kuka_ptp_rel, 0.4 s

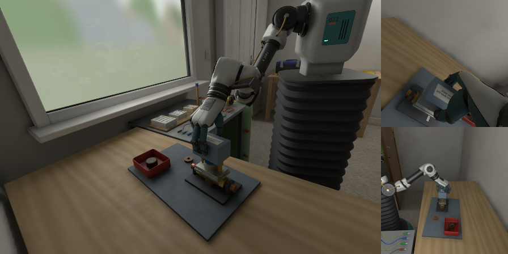R joints 22 25 97 7 -84 29, 526 -420 153, 1 0 -100, 87 -49 1, 54, tips 15 9 125, 24 77 126, 6 78 125, -10 43 56, -22 42 51. Torso joints 395. Base. Camera 962 -325 412, -87 -30 -40, -29 95 -8

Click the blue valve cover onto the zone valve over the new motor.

PTP_REL {A1 -0.59, A2 -0.25, A3 -0.90, A4 -0.28, A5 1.45, A6 0.03}
GRIP(39.3)
